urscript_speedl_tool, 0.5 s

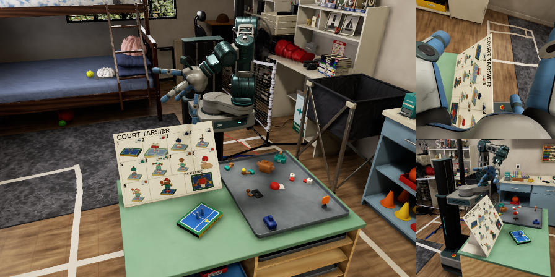R -140 424 1117, -77 63 -7, 18 32 93, 153, tips 0 -85 158, 124 0 138, 0 86 158, -124 0 138. Base. Camera 839, 0 47 88, 100 0 0

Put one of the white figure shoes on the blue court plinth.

speedl(in_tool([-0.116, 0.031, -0.076, 0.10, -0.94, -0.63]), a=5)
rq_move(74)
set_thumb([0.000, 0.036, 0.000])
set_index([0.000, 0.000, 0.000])
set_middle([0.000, -0.030, 0.000])
set_ring([0.000, 0.000, 0.000])
set_base([0.000, 0.000, 0.000])
